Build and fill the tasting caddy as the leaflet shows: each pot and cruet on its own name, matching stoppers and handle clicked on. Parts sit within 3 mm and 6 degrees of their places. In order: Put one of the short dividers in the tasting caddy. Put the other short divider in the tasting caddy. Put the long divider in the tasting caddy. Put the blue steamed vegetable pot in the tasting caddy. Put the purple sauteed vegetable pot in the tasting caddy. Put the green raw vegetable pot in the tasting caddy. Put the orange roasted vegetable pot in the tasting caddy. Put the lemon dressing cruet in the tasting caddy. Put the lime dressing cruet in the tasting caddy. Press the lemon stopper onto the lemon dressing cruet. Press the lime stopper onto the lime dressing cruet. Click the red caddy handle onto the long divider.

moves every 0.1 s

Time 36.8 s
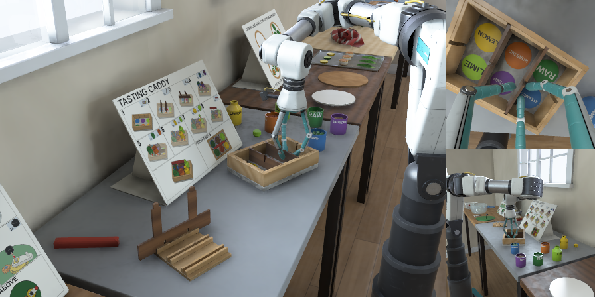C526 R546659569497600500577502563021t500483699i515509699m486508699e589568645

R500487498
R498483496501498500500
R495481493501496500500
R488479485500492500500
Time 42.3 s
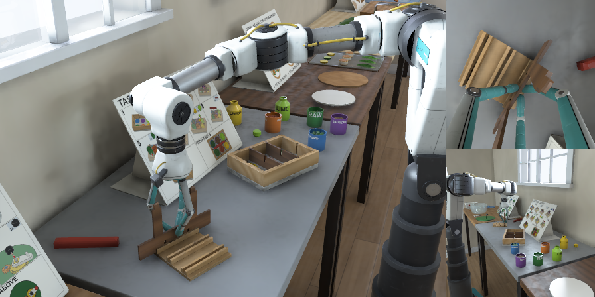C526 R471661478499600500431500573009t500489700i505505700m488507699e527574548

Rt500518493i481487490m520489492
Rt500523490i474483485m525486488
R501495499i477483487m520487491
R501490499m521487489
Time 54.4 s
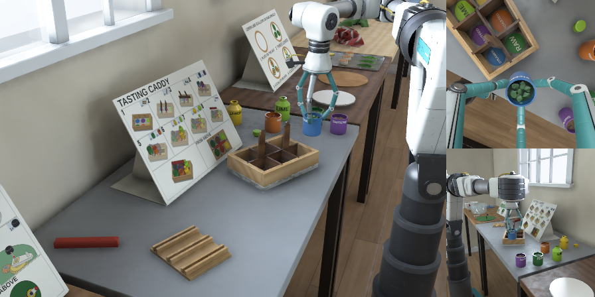C526 R565638588500600500542500591048t500470698i526516699m474516699e626565650

R473498449500512500500
R478503458500510500500
R484505469500507500500
R490505478500505500500
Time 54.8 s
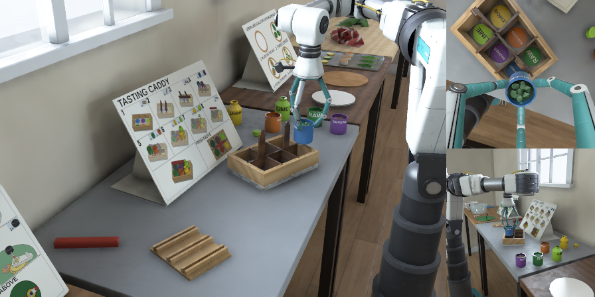C526 R557638574500600501552499585048t500470698i526516699m474516699e603562648

R493504485
R496503490499503501500
R498502494
hold
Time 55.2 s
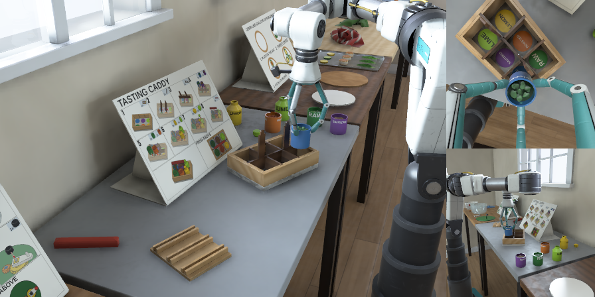C526 R555640570500600500555500583048t500470698i526516699m474516699e597562647

R501499498500500500500
hold
hold
hold
R499501499
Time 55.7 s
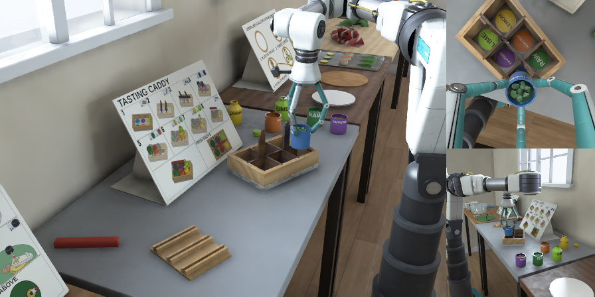C526 R555640570500600500555500583048t500470698i526516699m474516699e597562647

R498504500
R498507501
R499509501
R500512500
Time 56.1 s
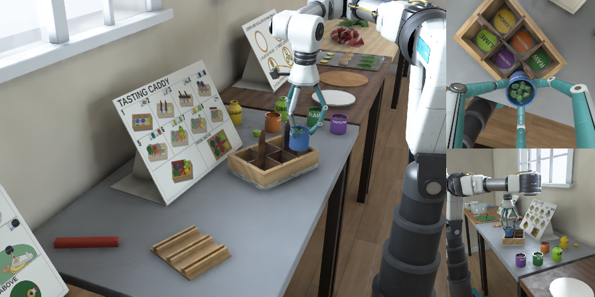C526 R554642571500600500555500583048t500470698i526516699m474516699e597563647

R501515499
R501519499
R500521499
R501520498e502503501
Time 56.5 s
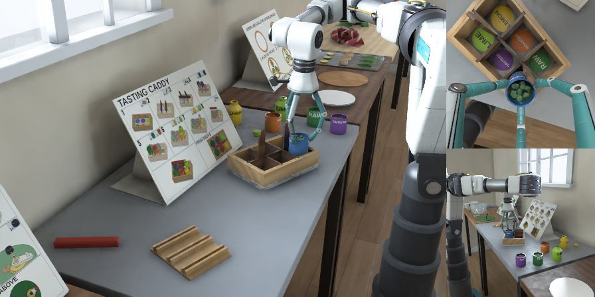C526 R554648571500600500555500583048t500470698i526516699m474516699e597565647

R501517499e502502500
R500511499e503503500
R501508499t500518496i474485492m526484491e504504500
Rt500506499i491495498m509494498
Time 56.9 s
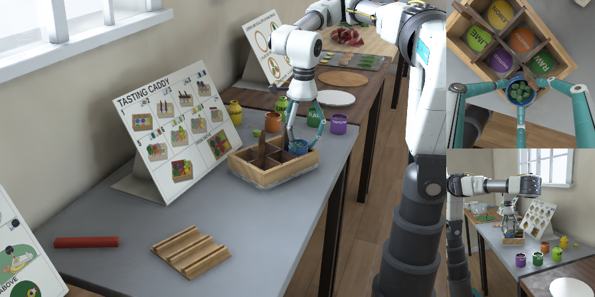C526 R554653571500600500555500583048t500470698i526516699m474516699e596566647

R501503498t500499500i501500500m499500500
Rt500499500i501501500m499501500
Rt500499500i501501500m499501500
R501499499t500499500i502501500m499501500
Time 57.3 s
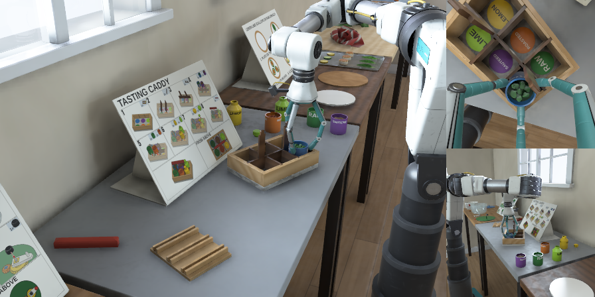C526 R554654571500600500555500583053t500468698i528517699m471517699e595566647

Rt500495500i505502500m496503500
Rt500494500m495502500
Rt500496501
Rt500498501
hold
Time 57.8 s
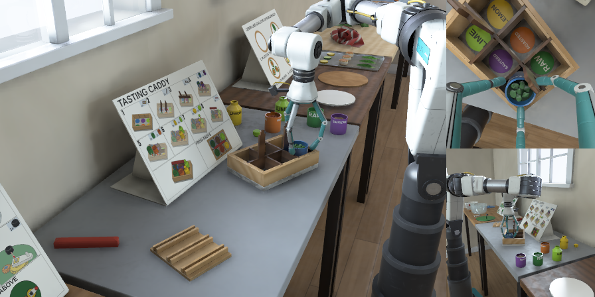C526 R554654571500600500555500583064t500461699i533519699m467519699e596566647

hold
R501492499
R501486499
R502482500
R505482503
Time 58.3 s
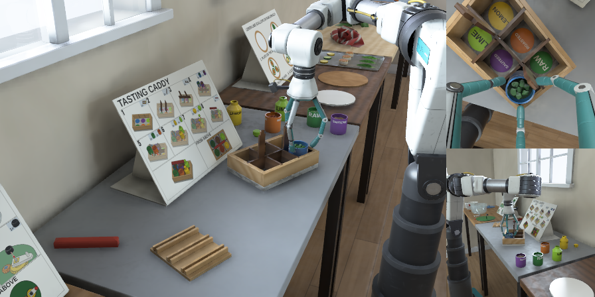C526 R554651571500600500555500583064t500461699i533519699m467519699e596565647

R511484513
R518486523t500497500i503502500m497502500
R528487537500501500500t500496500i505502500m496502500
R535486548500502500500
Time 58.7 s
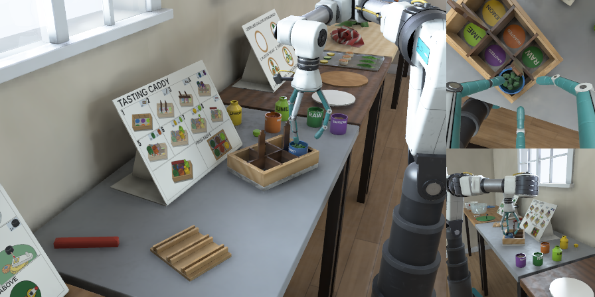C526 R558646577500600500555500583070t500459699i535521699m464521699e608565649

R540485555
R543485559501502500500
R544490560501502500500e612513481
R544495561501503500500e607514473
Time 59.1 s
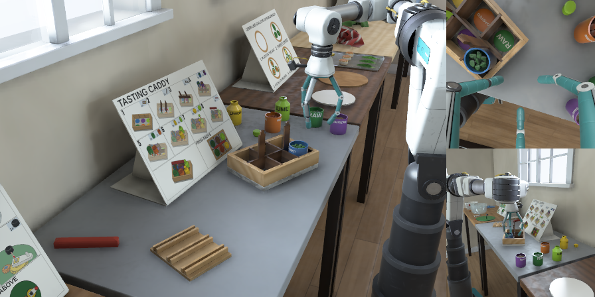C526 R570642595499600500557500582073t500458699i537521699m463521699e641567649

R545501561e600515465
R545506561501503499500e589511462
R544508560e577508460
R542509558501503499500e565505461
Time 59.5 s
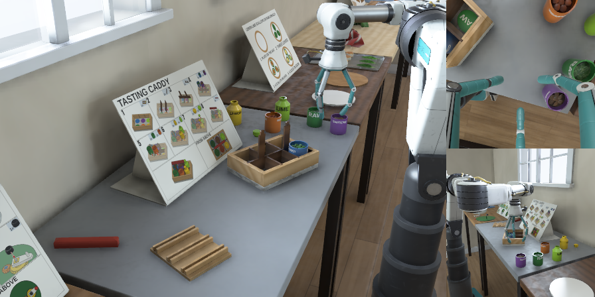C526 R584644615500600500560500580073t500458699i537521699m463521699e670571638

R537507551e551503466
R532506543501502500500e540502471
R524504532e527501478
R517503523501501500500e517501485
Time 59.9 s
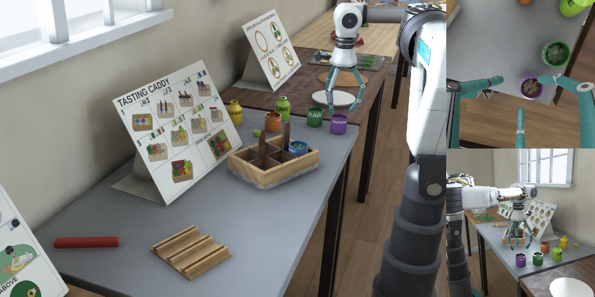C526 R595646630500600500561500579073t500458699i537521699m463521699e684572628

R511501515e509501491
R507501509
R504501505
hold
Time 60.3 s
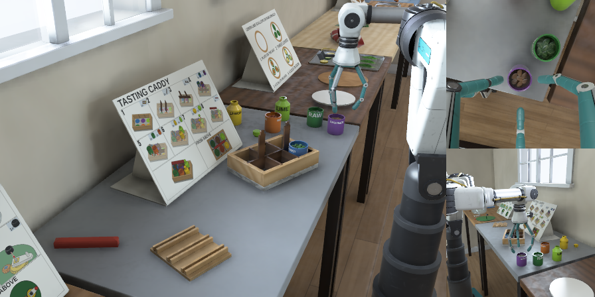C526 R598647634500600500562500579073t500458699i537521699m463521699e687572626

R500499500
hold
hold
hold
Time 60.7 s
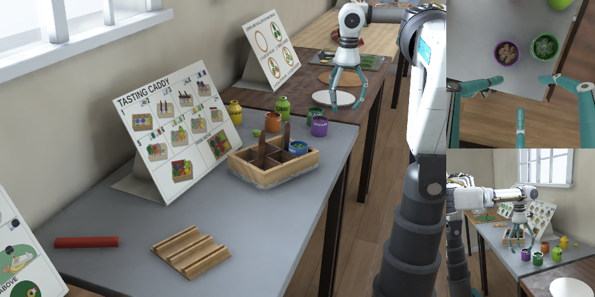C526 R598647634500600501562500579073t500458699i537521699m463521699e687572626

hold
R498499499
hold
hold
